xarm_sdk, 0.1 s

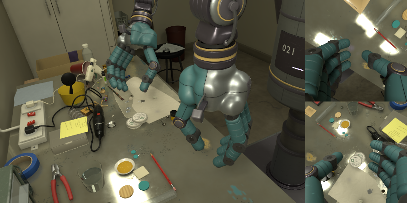R 697 -243 176, 45 48 -76, 65 -75 -9, 78, tips 0 -55 232, 37 52 234, 0 52 234, -37 52 234. L 624 166 167, 0 0 -100, 64 -77 0, 32, tips 0 31 231, 37 -29 235, 0 -29 235, -37 -29 235. Camera 899 535 610, -28 -79 -55, -91 40 -10
right.set_servo_cartesian([696.8, -242.6, 176.3, -172.9, -40.3, 36.2])
right.set_gripper_position(328)
right.move_thumb(0.0, -54.5, 232.0)
right.move_index(36.8, 51.7, 234.3)
right.move_middle(0.0, 51.6, 234.3)
right.move_ring(-36.8, 51.7, 234.4)
left.set_servo_cartesian([624.1, 165.6, 167.3, -179.9, -0.1, 40.0])
left.set_gripper_position(133)
left.move_thumb(0.0, 31.2, 231.4)
left.move_index(36.8, -28.6, 234.6)
left.move_middle(0.0, -28.6, 234.6)
left.move_ring(-36.8, -28.6, 234.6)

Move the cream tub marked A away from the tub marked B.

right.set_servo_cartesian([695.5, -237.4, 163.6, -172.7, -32.5, 30.6])
right.set_gripper_position(330)
right.move_thumb(0.0, -55.0, 232.1)
right.move_index(36.9, 51.9, 235.0)
right.move_middle(0.0, 51.9, 235.0)
right.move_ring(-36.9, 52.0, 235.0)
left.set_servo_cartesian([623.9, 165.7, 167.3, -179.9, -0.1, 40.0])
left.set_gripper_position(139)
left.move_thumb(0.0, 32.2, 232.1)
left.move_index(36.9, -29.2, 235.0)
left.move_middle(0.0, -29.2, 235.0)
left.move_ring(-36.9, -29.2, 235.0)
